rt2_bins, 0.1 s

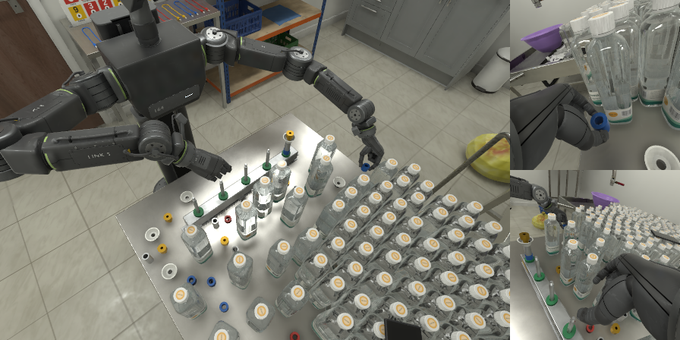R 462 -48 248, -19 36 -91, 88 47 0, 28, tips 13 11 105, 13 67 105, 5 37 62, -8 34 56, -18 33 50. L 690 426 87, 16 -37 -91, -92 -40 0, 10, tips 13 -23 104, 13 -54 105, 6 -37 56, -8 -34 51, -18 -33 46. Base. Camera 831 -242 823, -43 38 -82, 64 77 3

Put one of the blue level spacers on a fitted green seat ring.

0 128 128 128 128 128 128 165 128 128 128 128 128 128 128 128 128 128 128 128 128 128 128 127 127 148 128 128 114 255 128 128 128 128 128 128 128 128 127 128 128 128 128 128 128 128 128 128
